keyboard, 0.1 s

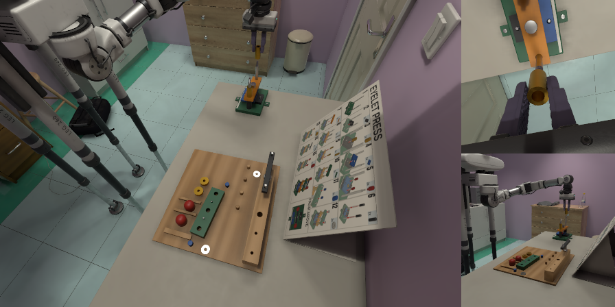R 85 422 797, 0 100 -1, -95 0 31, 21. Base. Camera 639, -4 81 59, 100 5 0

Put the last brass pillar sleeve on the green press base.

> f1 x21
